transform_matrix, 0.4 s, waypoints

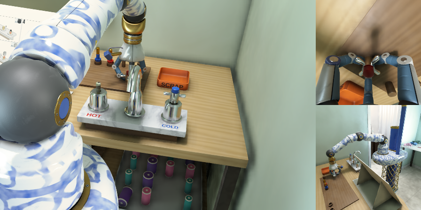R 691 -35 857, 0 0 -100, 98 22 0, 18, tips 0 -19 132, 17 10 131, -11 6 132. Base. Camera -282 -191 1372, 85 4 -52, 11 -99 10
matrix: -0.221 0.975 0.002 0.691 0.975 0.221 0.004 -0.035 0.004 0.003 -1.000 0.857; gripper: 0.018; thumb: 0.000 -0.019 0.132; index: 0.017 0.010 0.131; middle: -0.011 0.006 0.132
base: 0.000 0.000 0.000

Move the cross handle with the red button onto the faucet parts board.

matrix: -0.221 0.975 0.003 0.691 0.975 0.221 0.005 -0.034 0.004 0.004 -1.000 0.857; gripper: 0.019; thumb: 0.000 -0.020 0.132; index: 0.018 0.010 0.131; middle: -0.012 0.006 0.132
